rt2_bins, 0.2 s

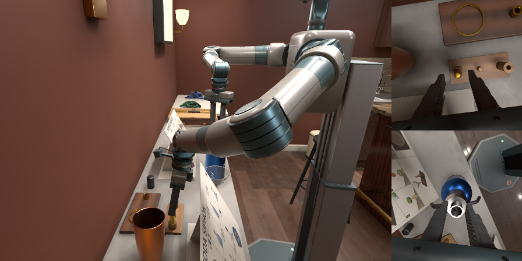R 417 -6 294, 0 0 -100, -91 42 0, 36. L 527 383 105, 17 3 -98, 18 -98 0, 48. Base. Camera 320 1069 652, 17 -93 -34, -98 -19 2

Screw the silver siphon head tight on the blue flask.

0 128 128 128 128 128 131 184 128 128 128 128 128 128 160 128 128 128
